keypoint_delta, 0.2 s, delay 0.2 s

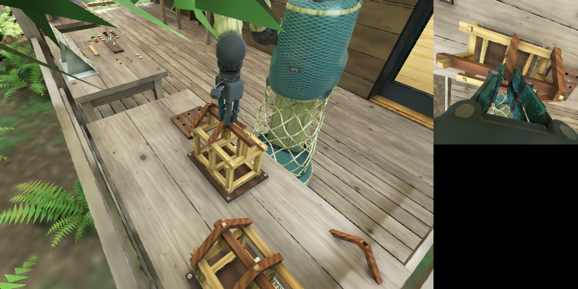R 38 482 644, 0 100 -1, -58 1 82, 18. Base. Camera 743, 0 69 72, 100 0 0

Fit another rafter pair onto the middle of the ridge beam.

R500501500510500485489501515 B500500500
